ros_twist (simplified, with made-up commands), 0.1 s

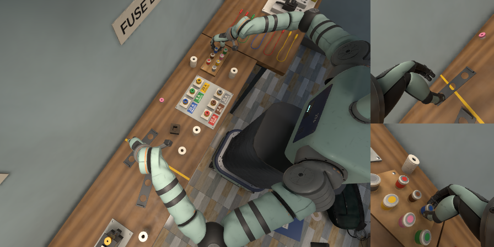R 557 -288 47, 0 0 -100, 100 8 0, 15, tips 13 26 104, 17 53 105, 3 53 105. L 570 374 149, 0 0 -100, -99 10 0, 45, tips 12 -11 104, 18 -69 105, 3 -68 105. Base. Camera 370 397 860, 14 -27 -95, -86 -51 2

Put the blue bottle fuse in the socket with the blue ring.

right_twist: {linear: {x: -0.001, y: 0.000, z: 0.050}, angular: {x: 0.00, y: 0.00, z: 0.00}}
right_gripper: {position: 0.000}
right_thumb: {thumb_x: 0.000, thumb_y: 0.000, thumb_z: 0.000}
right_index: {index_x: 0.000, index_y: 0.000, index_z: 0.000}
right_middle: {middle_x: 0.000, middle_y: 0.000, middle_z: 0.000}
left_twist: {linear: {x: 0.000, y: 0.000, z: 0.000}, angular: {x: 0.00, y: 0.00, z: 0.00}}
left_gripper: {position: 0.046}
left_thumb: {thumb_x: 0.000, thumb_y: 0.000, thumb_z: 0.000}
left_index: {index_x: 0.000, index_y: 0.000, index_z: 0.000}
left_middle: {middle_x: 0.000, middle_y: 0.000, middle_z: 0.000}
cmd_vel: {linear: {x: 0.000, y: 0.000}, angular: {z: 0.00}}
